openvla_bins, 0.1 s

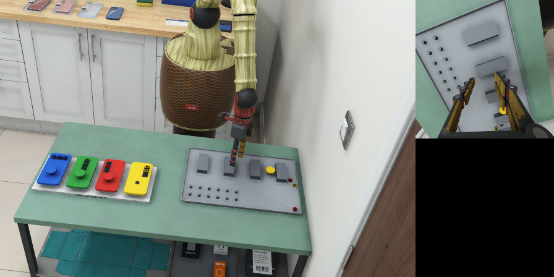R 107 72 1750, -10 78 62, 35 -55 76, 51. Base. Camera 1220, 9 -78 -62

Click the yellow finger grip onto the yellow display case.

146 128 131 129 117 119 98 128 128 128
